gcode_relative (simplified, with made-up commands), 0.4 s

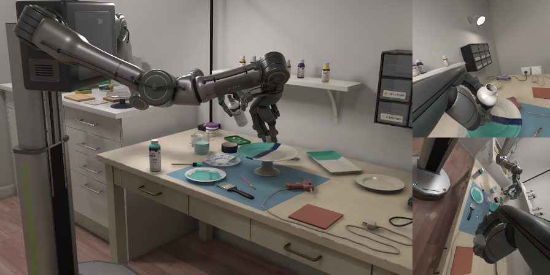R 792 -120 309, 31 13 -94, -63 77 -10, 21, tips 18 35 148, 29 73 149, 7 74 149, -12 52 67, -26 50 60. L 589 389 278, 51 -29 -81, -86 -27 -44, 40, tips 19 -23 148, 29 -80 149, 7 -81 150, -12 -51 66, -26 -50 60. Camera 945 -1460 682, -25 93 -27, 97 26 0

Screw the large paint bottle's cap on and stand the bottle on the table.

T1 G91 G1 X0.0 Y-0.2 Z0.0 A0.0 B0.0 C0.0 S5.1
T2 G91 G1 X50.3 Y-94.3 Z-15.8 A-3.4 B2.0 C-7.9 S25.1
